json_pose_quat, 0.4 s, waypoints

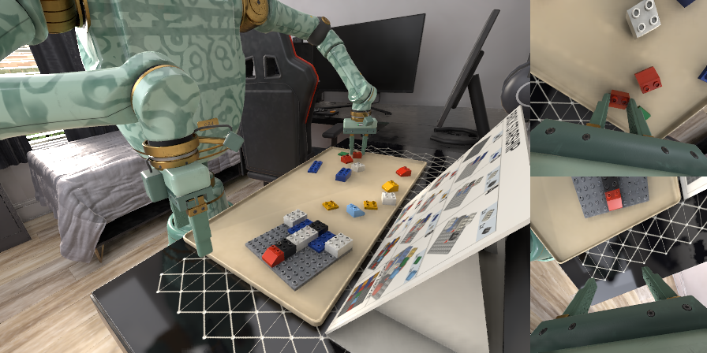R 401 -199 136, -1 0 -100, 99 -10 -1, 80. L 271 540 31, 0 -1 -100, -84 -54 1, 30. Base. Camera 730 -321 372, -69 59 -42, 67 74 -7
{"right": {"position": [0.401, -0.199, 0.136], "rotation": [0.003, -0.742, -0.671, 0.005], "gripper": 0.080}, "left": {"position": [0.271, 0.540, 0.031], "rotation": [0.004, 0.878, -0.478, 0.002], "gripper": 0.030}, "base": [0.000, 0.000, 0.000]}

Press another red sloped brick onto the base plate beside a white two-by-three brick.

{"left": {"position": [0.289, 0.501, 0.073], "rotation": [0.002, 0.919, -0.394, 0.003], "gripper": 0.020}}
